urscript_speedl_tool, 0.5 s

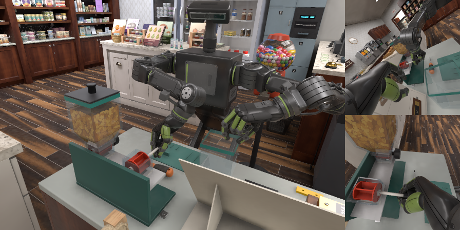R -37 430 610, -12 82 -56, -68 34 65, 0, tips 16 46 120, 24 51 124, 6 54 124, -11 43 55, -22 42 51. L 178 319 539, -36 93 3, 93 36 -10, 22, tips 15 -29 124, 23 -65 126, 6 -65 125, -10 -40 66, -21 -39 59. Base. Camera 563, 1 43 91, 100 -2 0

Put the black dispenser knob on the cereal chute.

speedl(in_tool([0.009, -0.002, 0.005, 0.01, -0.01, 0.01]), a=5) # right
rq_move(255) # right
set_thumb([0.000, 0.000, 0.000]) # right
set_index([0.000, 0.000, 0.000]) # right
set_middle([0.000, 0.000, 0.000]) # right
set_ring([0.000, 0.000, 0.000]) # right
set_little([0.000, 0.000, 0.000]) # right
speedl(in_tool([0.000, 0.000, 0.000, 0.00, 0.00, 0.00]), a=5) # left
rq_move(198) # left
set_thumb([0.000, 0.000, 0.000]) # left
set_index([0.000, 0.000, 0.000]) # left
set_middle([0.000, 0.000, 0.000]) # left
set_ring([0.000, 0.000, 0.000]) # left
set_little([0.000, 0.000, 0.000]) # left
set_base([0.000, 0.000, 0.000])
